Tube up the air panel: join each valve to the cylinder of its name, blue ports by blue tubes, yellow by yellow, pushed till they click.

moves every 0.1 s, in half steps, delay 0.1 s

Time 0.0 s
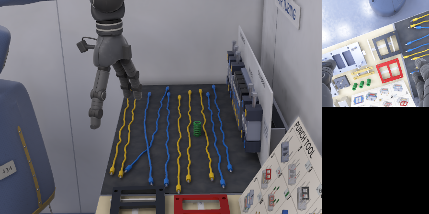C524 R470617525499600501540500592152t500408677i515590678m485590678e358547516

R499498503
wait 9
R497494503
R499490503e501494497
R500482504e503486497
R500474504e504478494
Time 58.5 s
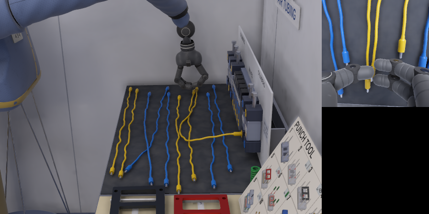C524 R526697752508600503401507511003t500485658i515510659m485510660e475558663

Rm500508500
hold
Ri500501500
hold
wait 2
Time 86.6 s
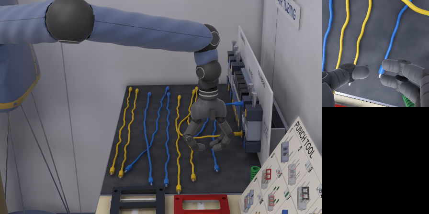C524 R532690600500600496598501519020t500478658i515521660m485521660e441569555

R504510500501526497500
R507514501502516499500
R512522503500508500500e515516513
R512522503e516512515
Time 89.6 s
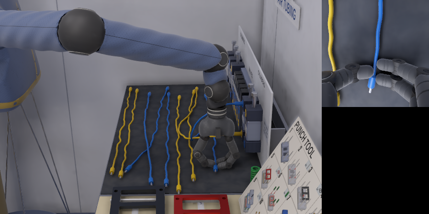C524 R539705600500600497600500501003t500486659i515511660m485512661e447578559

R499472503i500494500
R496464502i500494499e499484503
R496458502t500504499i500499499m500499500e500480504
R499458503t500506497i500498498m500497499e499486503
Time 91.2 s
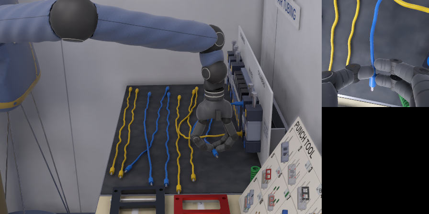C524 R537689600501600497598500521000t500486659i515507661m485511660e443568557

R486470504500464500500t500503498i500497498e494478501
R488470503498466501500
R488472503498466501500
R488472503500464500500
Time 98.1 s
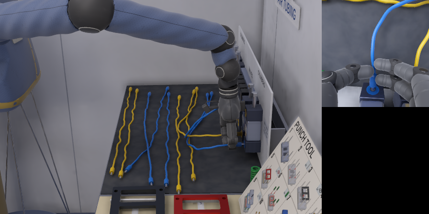C524 R552692611506600500500500600000t500486659i515507661m485511659e452566570

R510494498i500493496m500494498
R513494499t500509495m500494497
R513494500m500493497
R515494500t500509494i500492495
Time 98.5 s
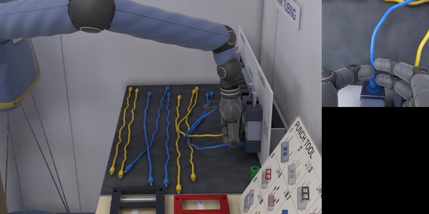C524 R553692611505600500500500600000t500487659i515506661m485511660e453567571

R520496500t500510494m500492496
R522496501
R520496500i500491495m500491496
R520494500t500511494
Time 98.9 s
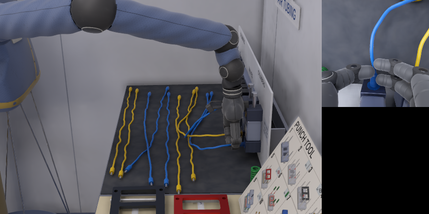C524 R554692611505600500500500600000t500487659i515506660m485512660e454567572

hold
R512496501t500512493i500490494m500490495
R503496503
R499496503t500512492m500489495
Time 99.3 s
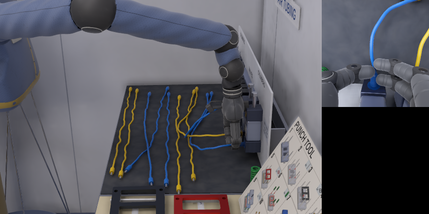C524 R554692611506600500500500600000t500488659i515506661m485512660e454567572

R497496503
R497496503t500513491i500489493m500488494
hold
hold
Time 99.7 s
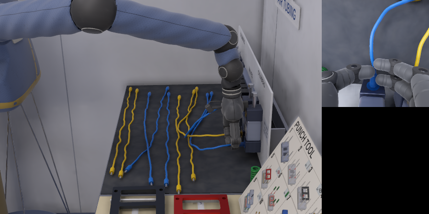C524 R554692611506600500500500600000t500488659i515506660m485511660e454567571

Rt500511492i500491494m500491495
R501496502t500503496i500500497m500498498
R501494502t500494499i500511499m500506500
R498490501t500491500i500514500m500509501
R487480501t500491500i500514500m500510501
R473468499t500494501i500507501m500506501e484482485
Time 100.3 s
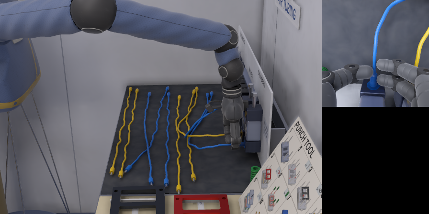C524 R554692611506600500500500600013t500481658i515516660m485517660e453566570

R458452491t500498500m500502500e471474471
R447446485500502500500e462474460
R446454479501512502500e464484460
R455468479501522502500e471494467
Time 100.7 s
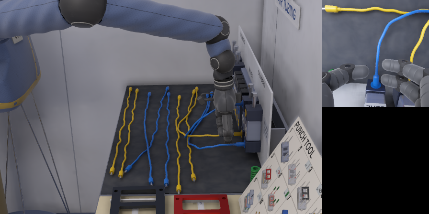C524 R545682608506600500502500600021t500477658i515521660m485521660e444560562

R465482481501530502500e479504474
R475490485501536502500e488508484
R479492488501538502500
R480492490500538500500
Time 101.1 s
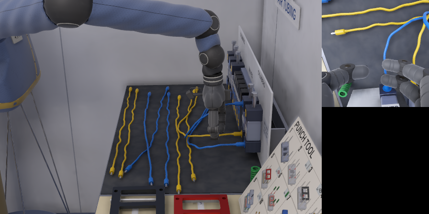C524 R539679605506600499522500598021t500477658i515521660m485521660e440560558

R479494488500538500500
R482496489501536502500
R482498489501536502500
R483500488498538501500e497508495
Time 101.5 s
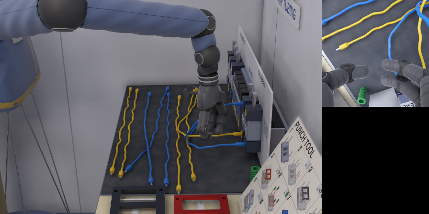C524 R534678601504600498552499586021t500477658i515521660m485521660e437562553

R483500488500538500500
R482498491500536500500
R482500489501536502500
R484502490501536502500
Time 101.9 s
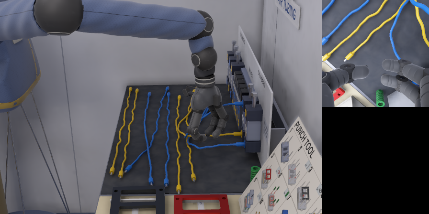C524 R531679598503600497574500567021t500477658i515521660m485521660e435564550

R485506487500538500500
R484504490500538500500e497512493
R484504490500536500500e496500495
R484504490500536500500e496488500
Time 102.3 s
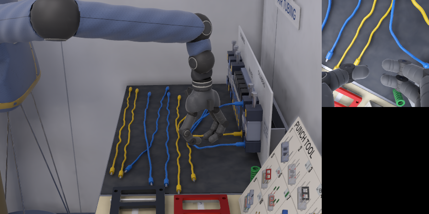C524 R528681596502600496588500547021t500477658i515521660m485521660e434566549

R485508487500538500500e495492498
R485510487500538500500
R485514487500536500500
R483518486502534499500
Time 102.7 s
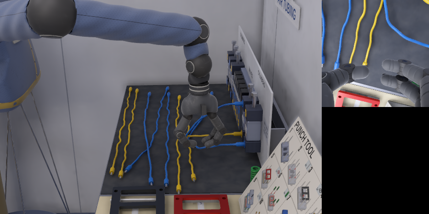C524 R525683593501600496598500520021t500477658i515521660m485521660e432564547

R480526485500528500500
R481534482500518500500
R485538487
R489540490e499522494
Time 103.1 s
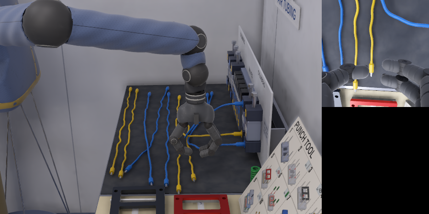C524 R521689589500600496600500499021t500477658i515521660m485521660e430569544

R494530496e504514500
R496520500
R497508503
hold
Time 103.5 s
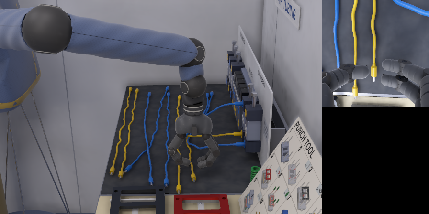C524 R520697587500600497600500499021t500477658i515521660m485521660e429572543

R498496501
hold
R498498501
R496506502500496500500
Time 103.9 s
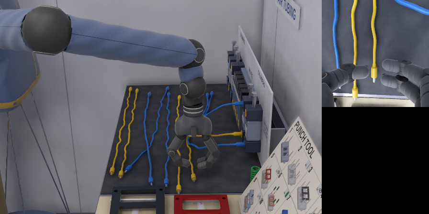C524 R520697587500600497600500499021t500477658i515521660m485521660e429572543

R496514502500492500500
R496522502500492500500
R496524502
R496522502499498498500
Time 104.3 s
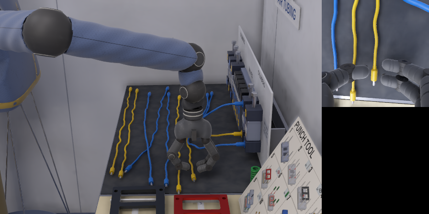C524 R520701587500600497600500503021t500477658i515521660m485521660e430574543

R499516503
R499508503
hold
hold
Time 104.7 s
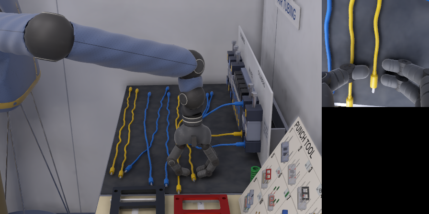C524 R520705587500600497600500504021t500477658i515521660m485521660e430576543

R497498503t500505500i500496500m500496500
Rt500506500i500495500m500495500
R497500503500498500500i500495500m500495500
Rt500504500i500495500m500495500
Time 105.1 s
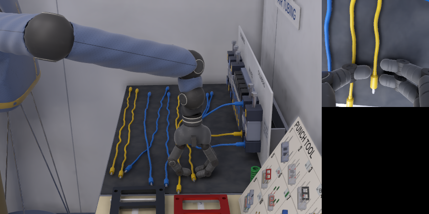C524 R519705587500600497600500504012t500482658i515517660m485517660e430577543

Ri500495500m500495500
R498498501t500503500i500495500m500495500
Rt500504500i500495500m500495500
R498494501t500504500i500495500m500495500
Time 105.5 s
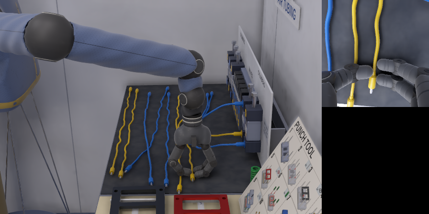C524 R519705587500600497600500505005t500484659i515512660m485512660e430577543

R498490501t500504500m500500499
R499482503t500499499i500495500m500501499
R499472503i500494500e502488504
R499464503e499484503
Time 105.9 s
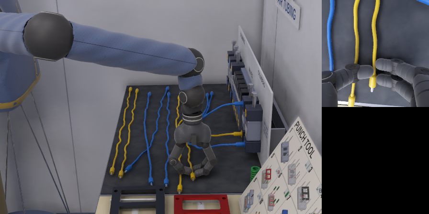C524 R520703587500600497600500505003t500484660i515508661m485513660e430576543

R497460503t500504498i500499498m500499499e499486503
R498460501t500506498i500499498m500497499
R498472501
Ri500498498
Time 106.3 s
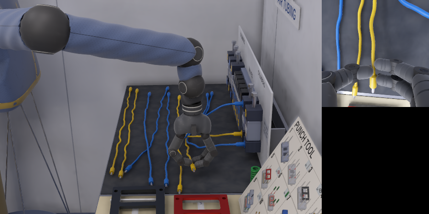C524 R520695587501600497600499505002t500485659i515507661m485512660e428572542

Rt500504498
Ri500497498
hold
R497492503
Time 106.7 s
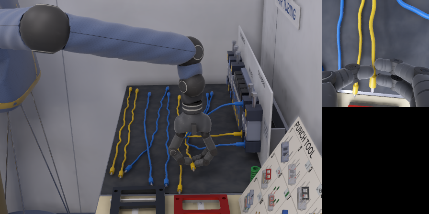C524 R520695587500600497600500505002t500486659i515508660m485512660e428571542

R499478507
R499462512
R498450514500494500500
R497444517498484501500e502474508
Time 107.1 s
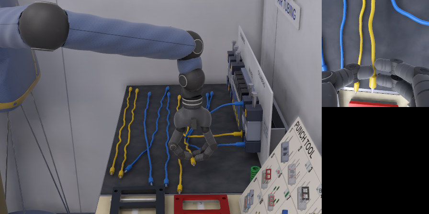C524 R520688589501600497600500506002t500486659i515508660m485512660e428569542

R497446517498474501500e502472510
R499452516501466502500e499474507
R499458516501464502500
R499458516500464500500
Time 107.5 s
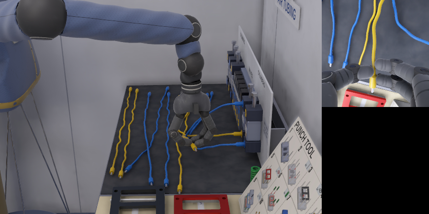C524 R520678592501600497596500529002t500486659i515508660m485512660e427562544

R499460516500462500500
R498462514501462502500
R499466516501464502500
R501466517500464500500e502478510
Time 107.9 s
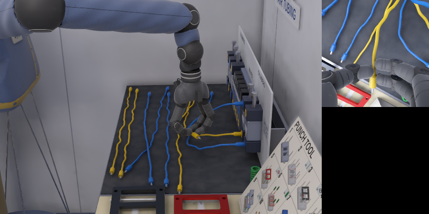C524 R520672595501600498585500552002t500486659i515508660m485512660e426559544

R501466517500464500500
R500466520500462500500
R500468520500462500500
R503470521498464501500
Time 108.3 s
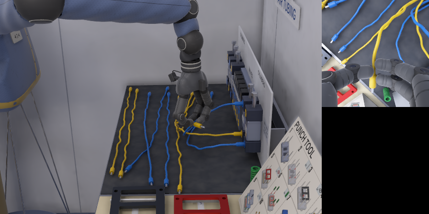C524 R520664599502600499564499576002t500486659i515508661m485512660e426553547

R506472523498464501500
R507474525500462500500e511482519
R511476528501462502500
R517482527501464502500
